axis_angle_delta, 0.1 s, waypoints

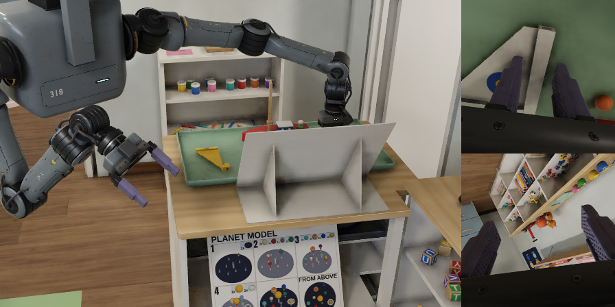R 506 -48 1045, 77 32 -54, -16 93 32, 94. L 314 773 790, 0 0 -100, -50 -86 0, 36. Base. Camera 1474 -658 1746, -67 57 -48, 65 76 0

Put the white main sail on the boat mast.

right position: 0.0 0.0 0.1; rotation: -0.28 0.95 0.11 0.6
left position: 0.1 0.0 0.0; rotation: -0.41 0.83 0.38 0.6; gripper: 0.0
base: 0.0 0.0 0.0
